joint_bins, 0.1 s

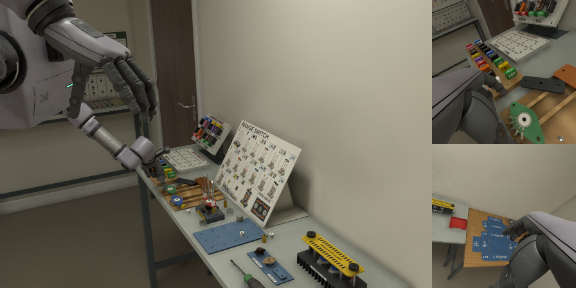R joints 33 99 135 -87 81 -135, 325 -310 599, 0 0 -100, 100 0 0, 96, tips 15 -12 123, 26 105 124, 5 106 125, -16 106 122, -40 102 103. L joints -45 39 89 -10 -55 149, 138 619 54, 28 7 -96, 34 -94 3, 59, tips 14 4 124, 25 -96 126, 5 -43 74, -11 -40 66, -27 -38 59. Torso joints 768. Base. Camera 554 -887 752, -12 94 -33, 99 11 -4

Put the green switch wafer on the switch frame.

128 128 128 128 128 128 255 128 128 128 128 128 128 128 128 128 128 128 128 128 128 128 131 126 125 127 129 126 157 128 128 128 128 128 128 128 128 128 128 128 128 128 128 128 128 128 128 128
